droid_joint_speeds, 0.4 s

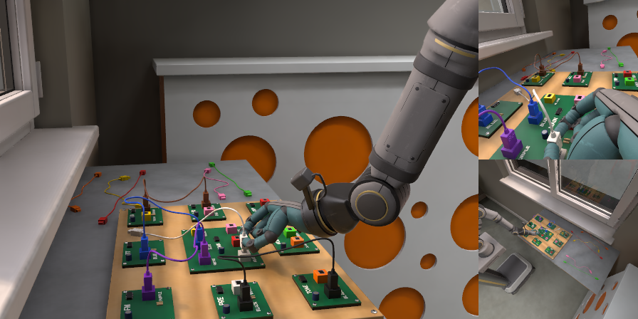R joints -6 39 -30 126 23 -39 75, 499 -238 847, 80 -5 -60, -2 -100 5, 3, tips 15 27 90, 15 48 92, 6 37 54. Torso joints 510. Base. Camera 629 474 1133, -17 -96 -22, -98 18 -1

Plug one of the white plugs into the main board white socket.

[0.00, 0.00, 0.00, 0.00, 0.00, 0.00, 0.00, 1.00, 0.002, 0.015, -0.006, 0.003, -0.013, -0.007, 0.000, 0.000, 0.000, 0.000, 0.000, 0.000, 0.000]
